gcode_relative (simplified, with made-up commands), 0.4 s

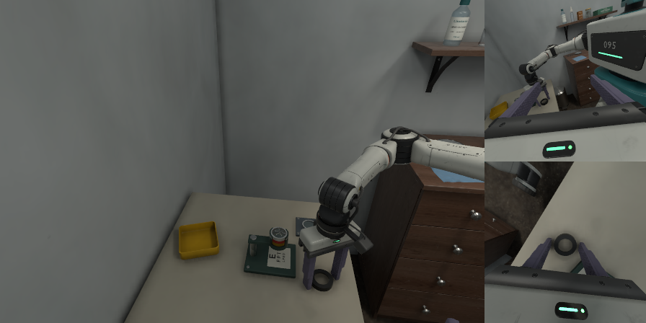R 456 -256 834, 0 0 -100, 92 38 0, 70. L 337 58 1119, -31 -93 -22, -94 33 -8, 128. Camera 614 218 1448, 6 -86 -51, -100 -6 -2

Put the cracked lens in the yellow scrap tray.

T1 G91 G1 X0.1 Y0.2 Z11.3 A0.8 B-0.6 C-1.5 S70.3
